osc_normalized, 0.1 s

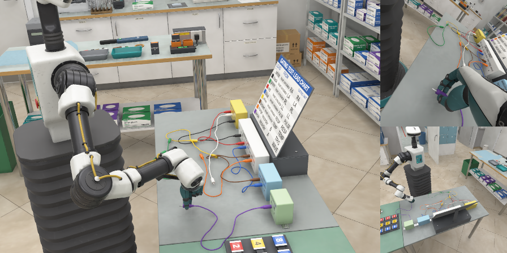R 297 -309 42, -7 4 -100, 47 88 0, 7, tips 15 36 124, 23 58 125, 6 58 124, -10 43 56, -22 42 51. Base. Camera -153 -1497 969, 34 83 -44, 91 -40 -6

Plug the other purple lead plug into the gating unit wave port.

[0.007, -0.006, 0.012, 0.001, 0.000, -0.028, 1.00, 0.000, 0.000, 0.000, 0.000, 0.000, 0.000, 0.000, 0.000, 0.000, 0.000, 0.000, 0.000, 0.000, 0.000, 0.000, 0.000, 0.000, 0.000]
